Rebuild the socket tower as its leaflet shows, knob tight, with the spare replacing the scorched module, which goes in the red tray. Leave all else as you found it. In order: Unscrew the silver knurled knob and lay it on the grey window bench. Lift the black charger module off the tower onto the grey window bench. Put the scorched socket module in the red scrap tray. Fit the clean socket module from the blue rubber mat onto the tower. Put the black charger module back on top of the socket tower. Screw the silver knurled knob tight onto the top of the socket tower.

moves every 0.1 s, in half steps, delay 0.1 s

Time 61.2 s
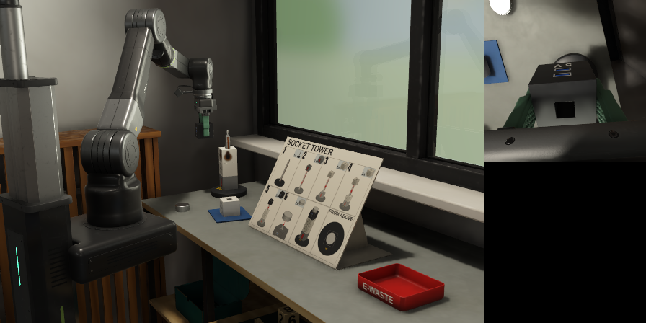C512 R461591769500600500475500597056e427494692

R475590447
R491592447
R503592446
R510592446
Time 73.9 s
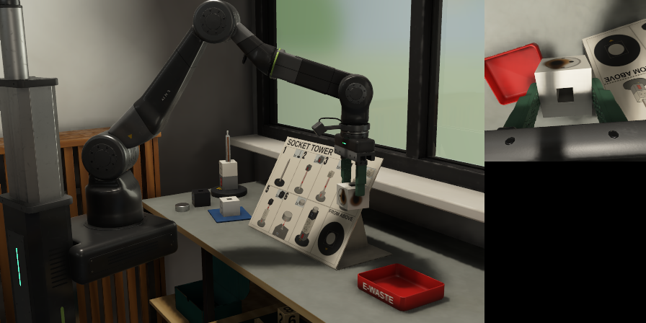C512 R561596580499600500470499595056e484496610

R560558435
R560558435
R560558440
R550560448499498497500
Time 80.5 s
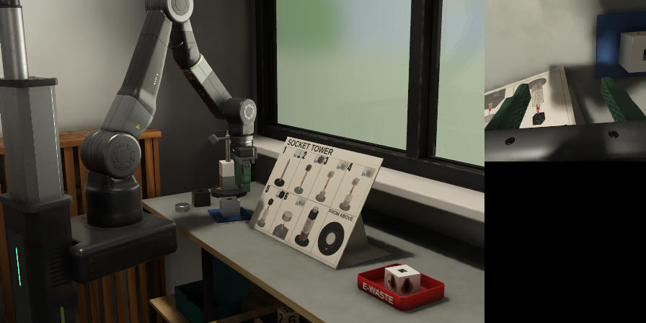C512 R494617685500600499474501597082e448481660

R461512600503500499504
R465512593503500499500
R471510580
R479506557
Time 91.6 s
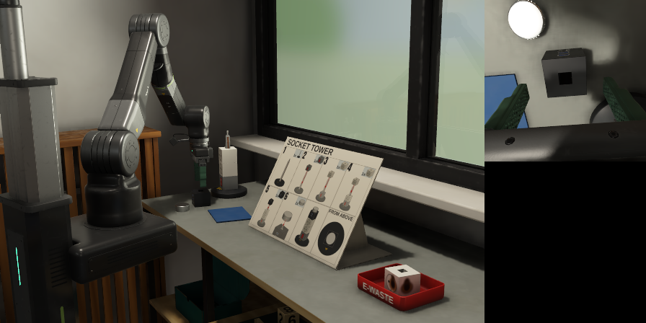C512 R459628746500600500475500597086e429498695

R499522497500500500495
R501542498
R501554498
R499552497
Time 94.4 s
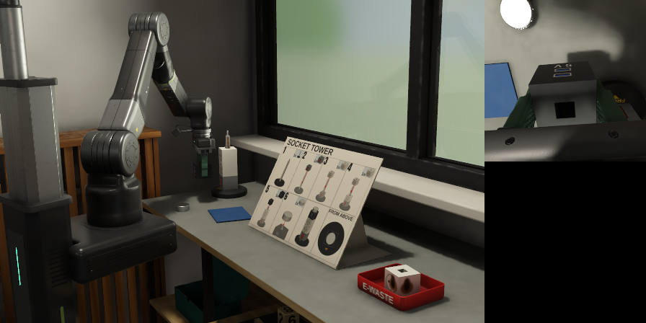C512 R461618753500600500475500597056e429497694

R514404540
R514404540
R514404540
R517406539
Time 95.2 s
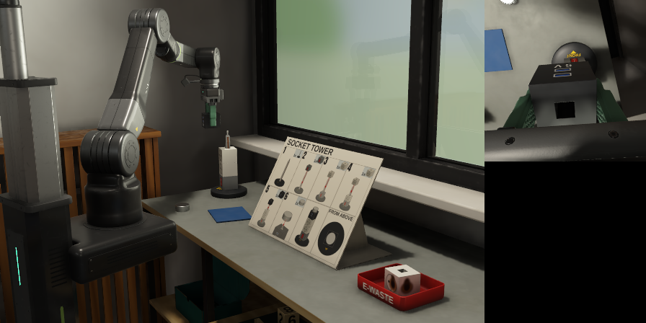C512 R470579772500600500475500597056e430494691

R564504534
R552518523
R528522511
R511516501
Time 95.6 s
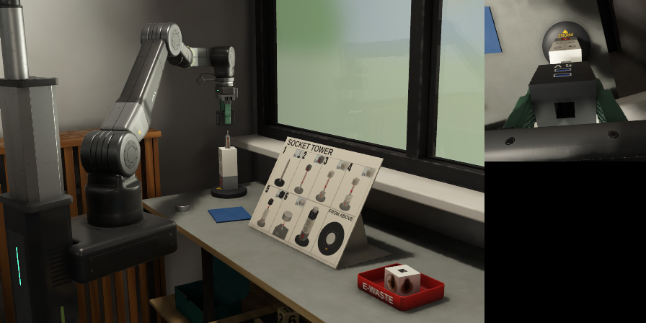C512 R482580779500600499475501597056e437504699

R502506497
hold
hold
R499506497
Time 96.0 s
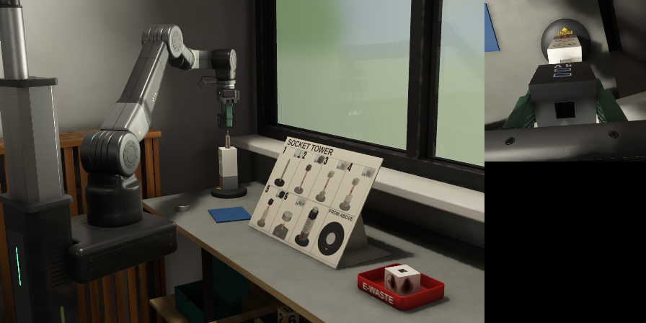C512 R483582779500600500475500597056e438506700

R499514497
R499520497
R499522497
R499524497
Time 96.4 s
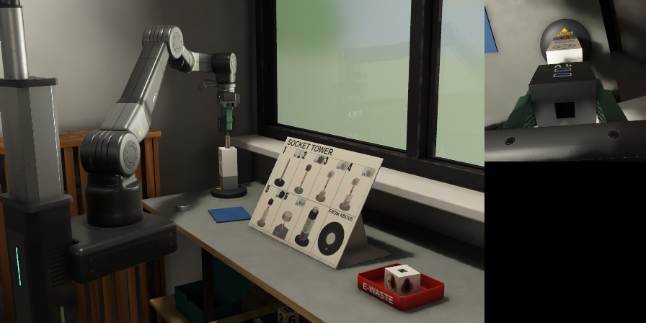C512 R482586779500600499475501597056e438506701

R499526497
R499528497
R501532498
R502540497
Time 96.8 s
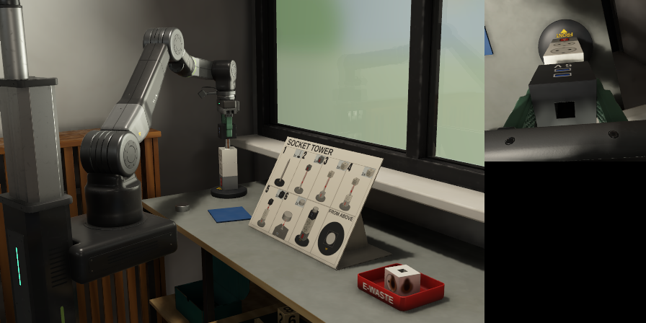C512 R482593780500600500475500597056e438508702

R500544496
R499532497
R499516497502500501522
R499506497
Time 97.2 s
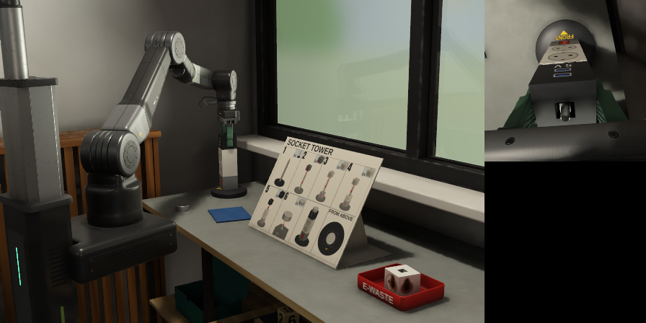C512 R482601780500600500475500597056e439511704

hold
hold
hold
hold
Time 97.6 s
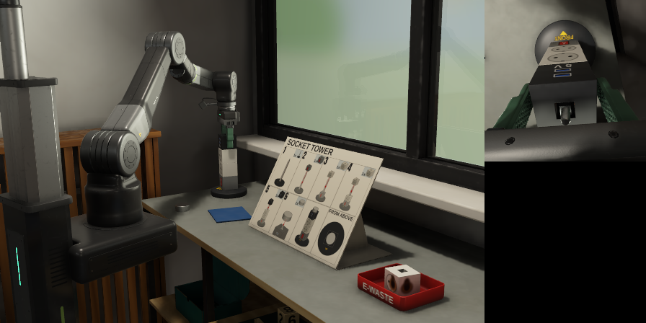C512 R482602780500600500475500597078e439511704

hold
hold
R502486497
R502470497500500500506
R499444497
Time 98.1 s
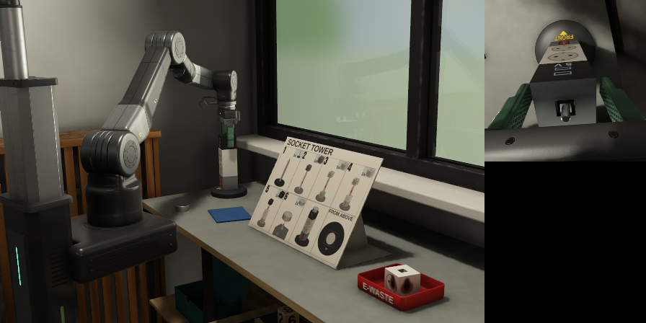C512 R483600780500600500475500597078e439510704

R496426495501498498505
R493426489501490498500
R488442481500480500496
R483462474499472502500
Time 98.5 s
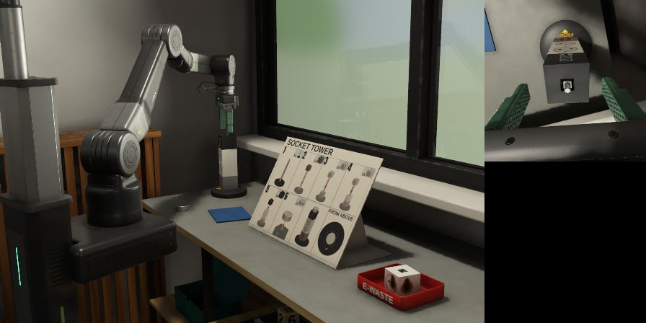C512 R481585778500600500470500595083e437505700

R477480468500466500500
R474500465500464500500
R474516465500464500500
R476528466500464500500
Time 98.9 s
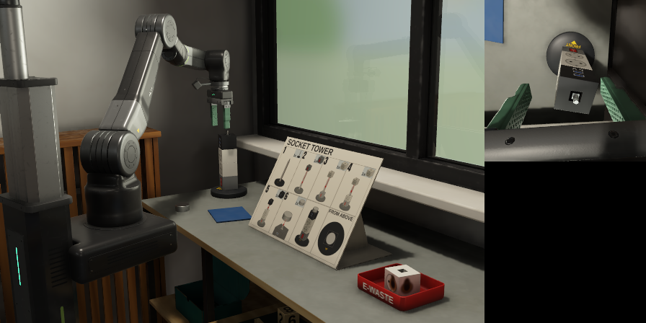C512 R476583772500600500446500584080e434498694

R476532466500464500500
R474534465500464500500
R474534465500464500500
R474534465500462500500
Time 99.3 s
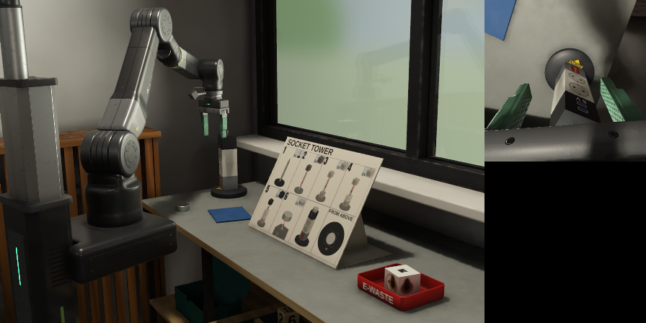C512 R471591765500600500425500566080e431494690

R474534465500462500503
R474534465500464500500
R474534465500464500500
R474534465500464500500
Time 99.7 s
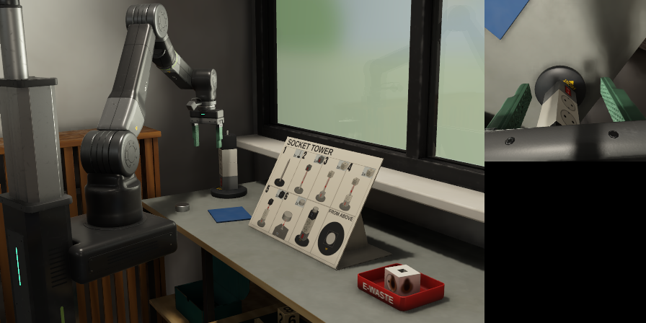C512 R465599758500600500409500542083e429491688

R474534465500464500500
R474534465500464500500
R474534465500464500500
R474534465500464500500
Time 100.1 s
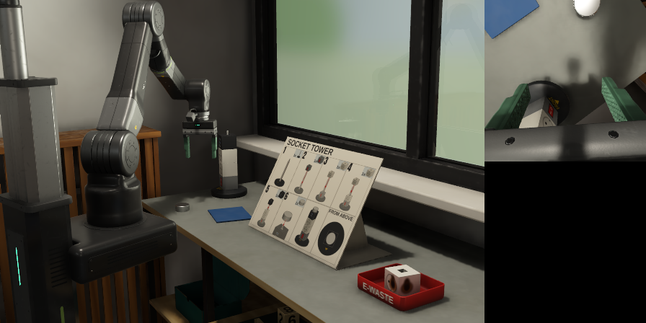C512 R459607750500600500401500515083e427490686

R476534466500464500500
R476534466500464500500
R474534465500464500503
R474534465500462500500
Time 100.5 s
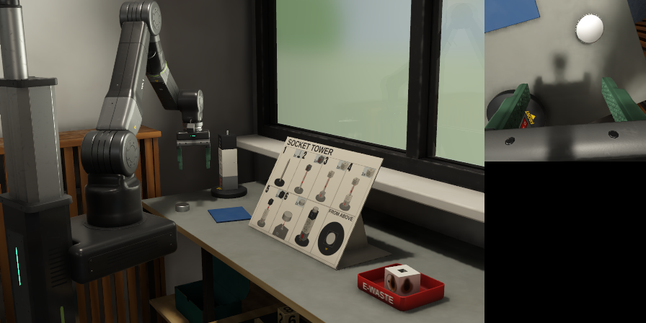C512 R454615743500600500401500487083e425489686

R473534466500462500500
R473534466500464500500
R474534465500466500500
R478532467500468500500
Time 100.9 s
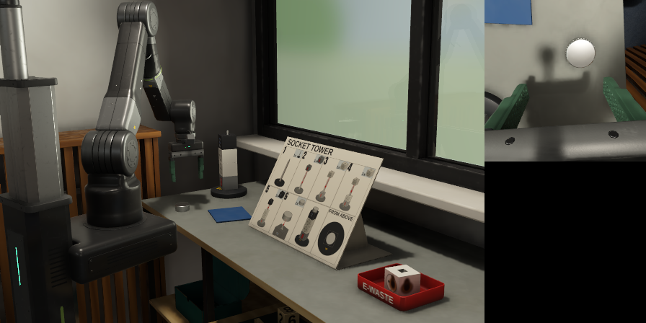C512 R448623736500600500408500460086e422490687

R481526473500470500500
R486518480500478500500
R490510485500488500500
R495504493
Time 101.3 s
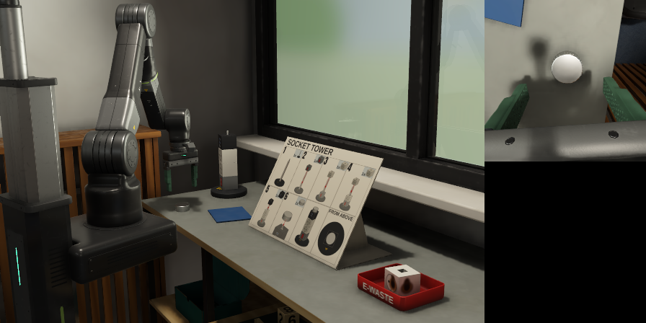C512 R444628731500600500418500443086e421491689

R498500496500498500500
hold
hold
R502508497500500500496
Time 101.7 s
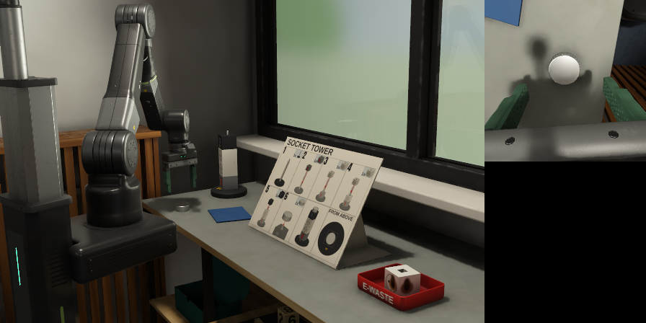C512 R443629731500600500419500441086e420491689

R502522497500500500485
R502542497
R501554498502500501484
R501552498
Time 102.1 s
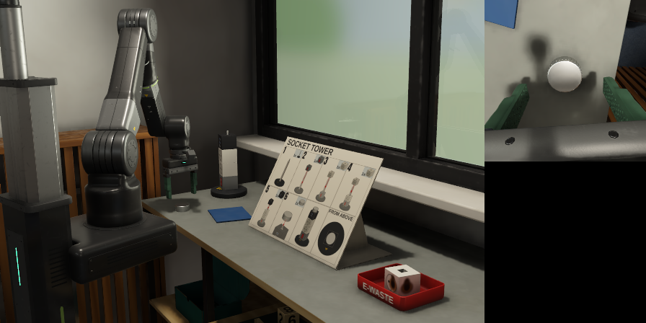C512 R444636731500600500419500441078e421494693

R501542498
R499532497
R499524497
hold
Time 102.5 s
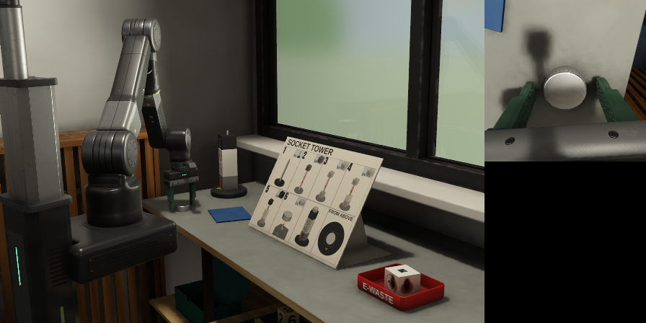C512 R444645731500600500419500441070e422501699

R501502498
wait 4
R499498497500500500460
R499498497500500500460
R499498497500500500460
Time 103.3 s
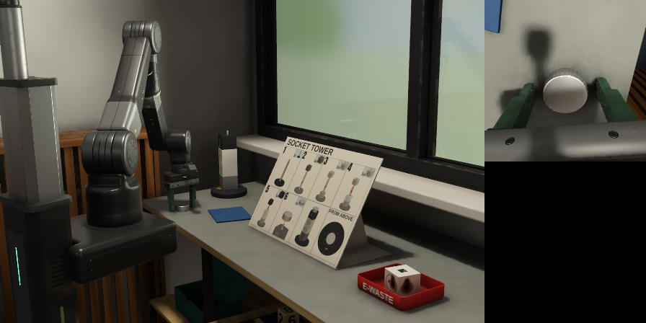C512 R444646731500600500419500441070e423502701

R501498498500500500460
R501498498500500500460
R499498497500500500490
R499490497500500500490
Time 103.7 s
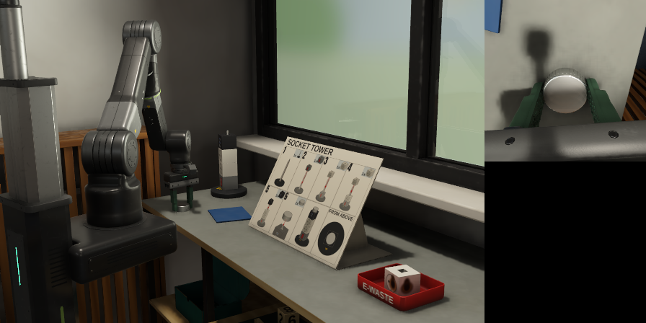C512 R444646731500600500419500441047e423502701

R499478497500500500490
R502460501500498500500
R506438506500490500500
R508430514500480500500
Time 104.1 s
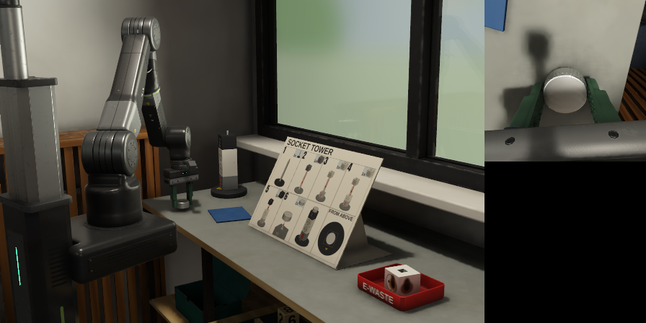C512 R444642731500600500419500441047e422499698

R513436521500472500500
R516448528500466500500
R516454528500464500500
R516458528500462500500
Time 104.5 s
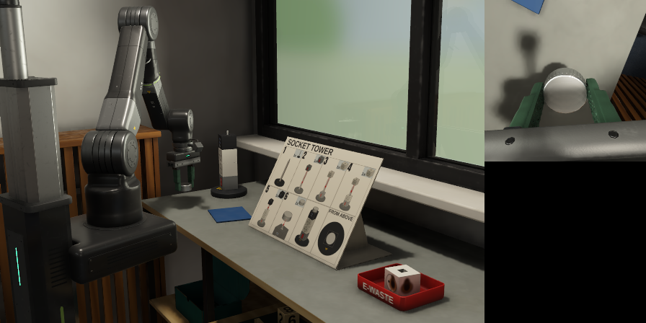C512 R446628736500600500433500426047e422492690

R516458528500462500500
R515458530502464501500
R515458530503464499500
R516458528501462498500
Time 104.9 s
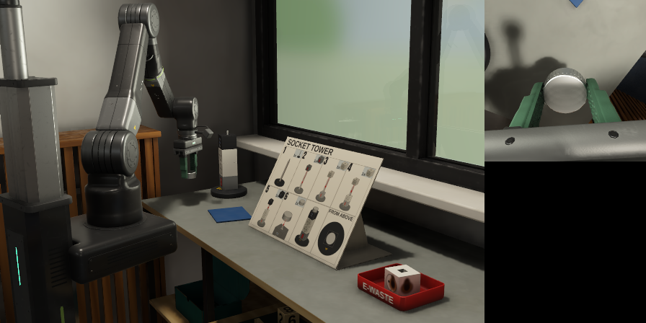C512 R450619742500600500457500410047e423490688

R518456529500462500500
R518456529500464500500
R516458528500464500500
R514458529500462500500
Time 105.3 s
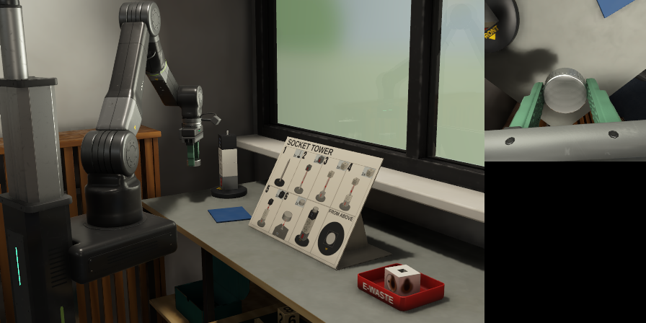C512 R454610749500600500484500401047e424490687

R515458530500462500500
R516458528500464500500
R516458528502464501500
R518458529502462501500
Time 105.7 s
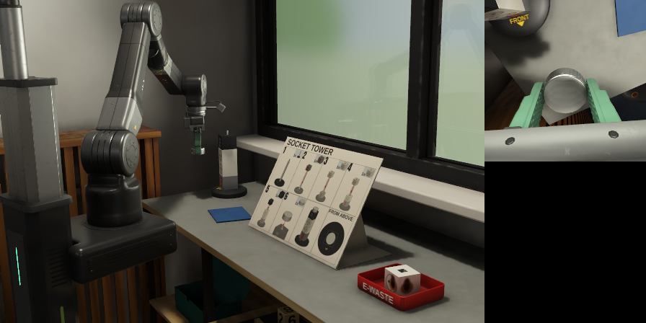C512 R457601756500600499513499401047e425490687

R521460528500462500500
R523464525500464500500
R526466524500464500500
R528468523501462498500
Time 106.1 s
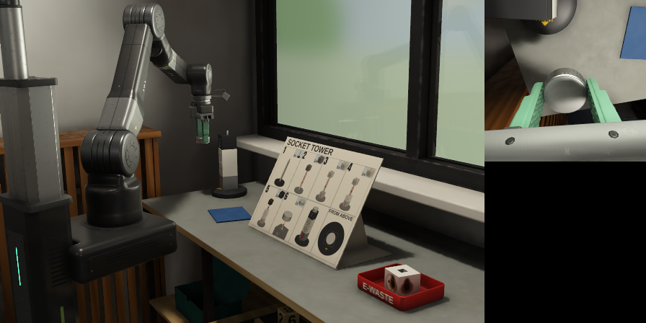C512 R462593763500600500541500409047e427491688

R532472525501462498500
R535474523502464501500
R539476520502464501500
R539478520500464500500
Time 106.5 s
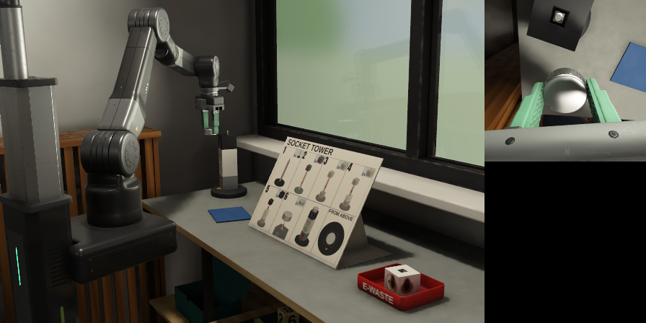C512 R469587769500600500565500424047e430494691

R538482517500468500500
R532490513500474500500
R519496506500484500500
R511500501501492498500
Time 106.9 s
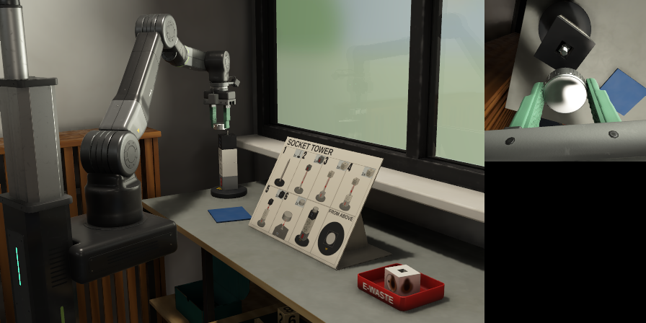C512 R477583773500600500582500442047e434499695

hold
hold
hold
R507498508
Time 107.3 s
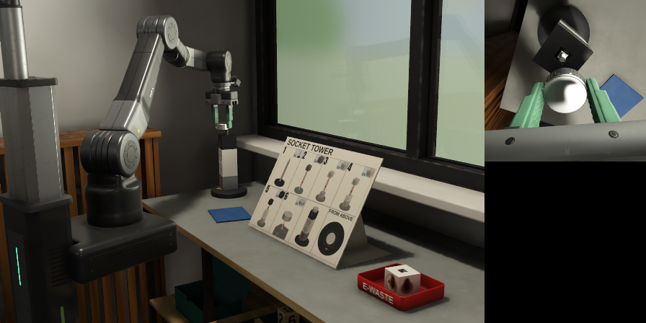C512 R479583773500600500584500445047e435499695

R514498520
R517502526
R518506524
R511510513
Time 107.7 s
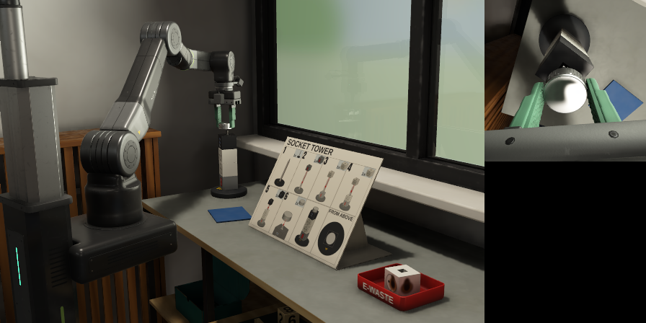C512 R482584778500600500584500445047e437504698

R502512504
R499512497
R499512497
R499512497
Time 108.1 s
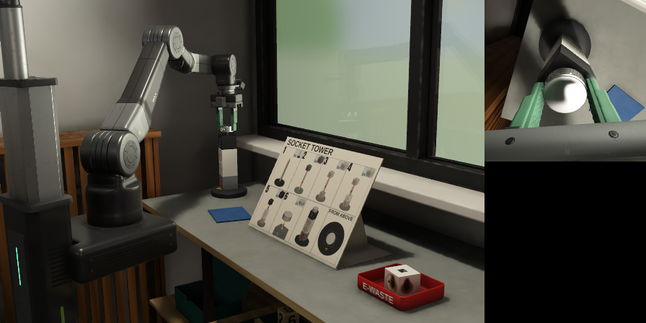C512 R483587780500600500584500445047e438507701

R499510497
hold
hold
R500500496500546500500
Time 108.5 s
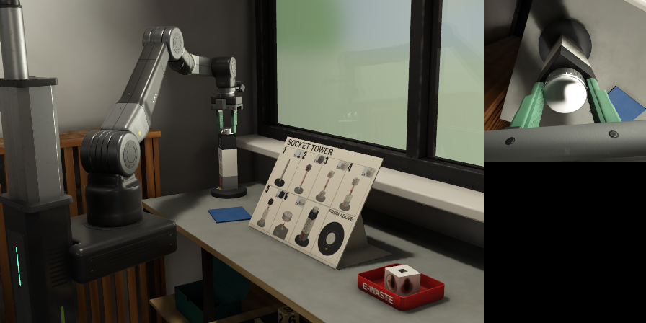C512 R483589780500600500584500445047e438507701

R500500496500592500500
R500500496500606500500
R500500496500608500500
R500500496500610500500
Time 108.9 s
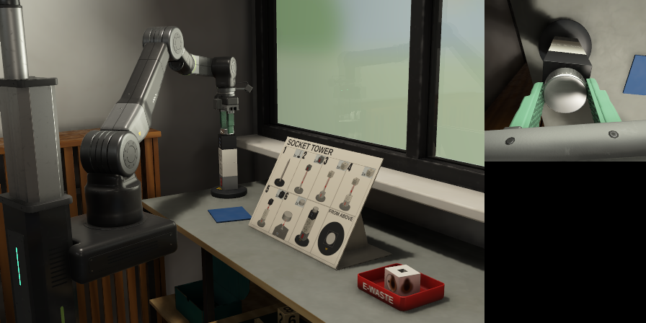C512 R483589780500600500534500406047e438507701

R500500496500610500500
R500500496500608500500
R500500496500608500500
R500500496500610500500
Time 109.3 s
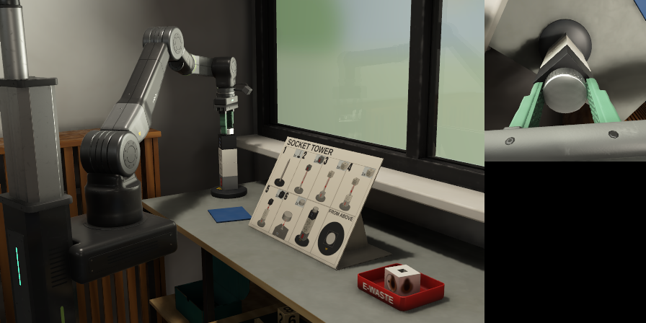C512 R483589780500600500453500412047e438507701

R500500496500610500500
R500500496500608500500
R500500496500608500500
R500500496500608500500
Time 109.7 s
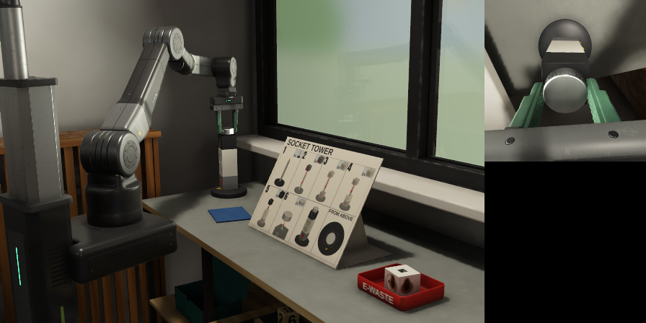C512 R483589780500600500403500475047e438507701

R500500496500608500500
R500500496500610500500
R500500496500610500500
R500500496500608500500
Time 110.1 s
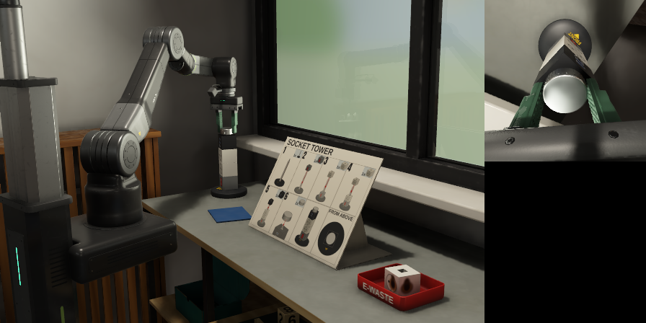C512 R483589780500600500416500555047e438507701

R500500496500608500500
R500500496500610500500
R500500496500610500500
R500500496500608500500
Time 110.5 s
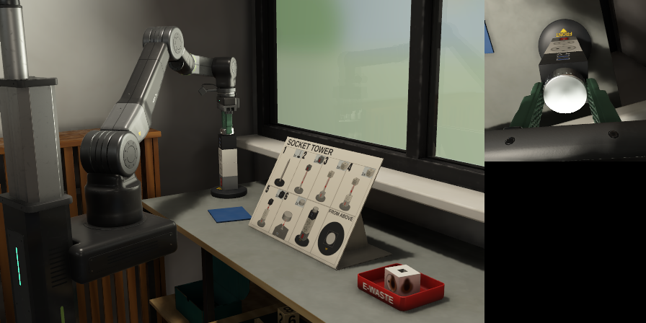C512 R482589780500600500484500599047e438507701

R500500496500608500500
R500500496500608500500
R500500496500608500500
R499500497500610500500
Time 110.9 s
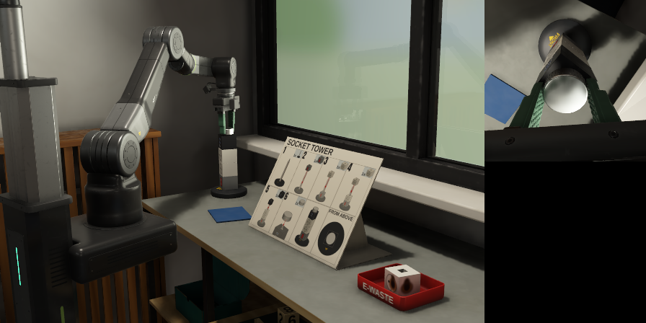C512 R483589780500600500562500579047e438507701

R499500497500610500500
R500500496500608500500
R500500496500600500500
R500500496500562500500
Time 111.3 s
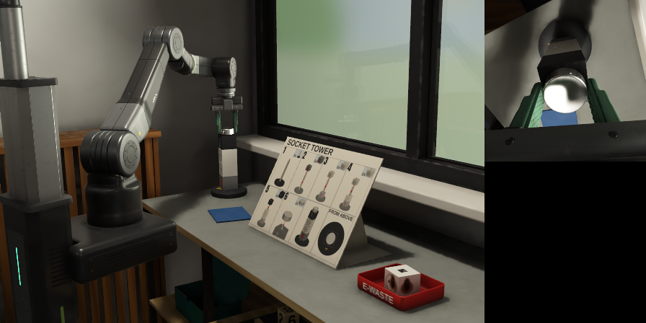C512 R483589780500600500600500508047e438507701

R500500496500522500500
hold
hold
R499498497500500500500
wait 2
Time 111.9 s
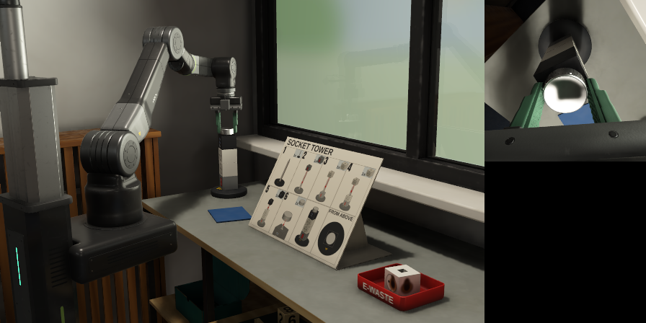C512 R483589780500600500599500489047e438507701

hold
R499498497500500500510
R499498497500500500509
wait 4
R502498497500496500500
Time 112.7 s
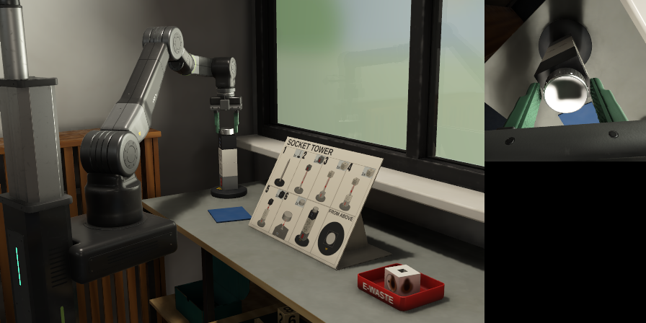C512 R482589780500600500599500489056e438507701

R502498497500462500500
R500500496500418500500
R499500497500396500500
R499498497500392500500
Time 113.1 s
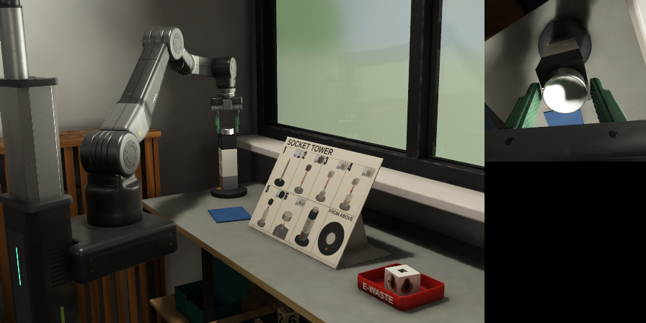C512 R483589780500600500598500520056e438507701

R499498497500390500500
R499498497500390500500
R499498497500392500500
R500498496499392502500
